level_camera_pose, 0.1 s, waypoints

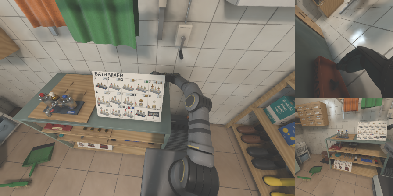R 34 582 682, -44 83 35, -65 -56 52, 0, tips 13 34 104, 18 43 105, 3 48 106. Base. Camera 1405, 0 77 63, 100 0 0
R509646420456583535435444552000t500500500i500500500m500500500 B500500500

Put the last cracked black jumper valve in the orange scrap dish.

R509651420457583535435444552000t501503499i500498499m501497499 B500499500
